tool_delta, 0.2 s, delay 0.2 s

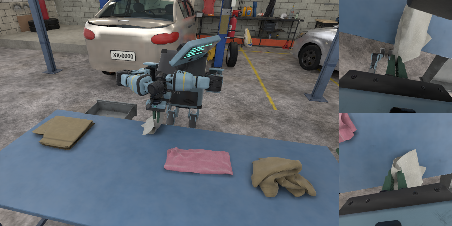R -64 664 1032, 0 100 1, -98 0 21, 10. L -36 663 1159, 1 100 1, -98 0 20, 4. Base. Camera 1588, 1 51 86, 100 -2 0

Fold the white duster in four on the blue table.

R500500500500500500496 L500500500500500500502 B500547500
